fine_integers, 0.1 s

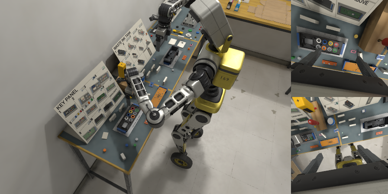R 340 33 1220, 0 0 -100, 0 -100 0, 110. L 399 301 973, 0 0 -100, 1 -100 0, 110. Base. Camera 6 977 1960, 26 -56 -78, -90 -44 2
33963,3324,122024,-31408,6,3,11000,39908,30083,97265,31407,80,-39,11000,0,0,0

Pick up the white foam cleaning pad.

33973,3323,122018,-31409,5,5,11000,39228,32578,97000,31389,1296,-44,7592,13,1,0
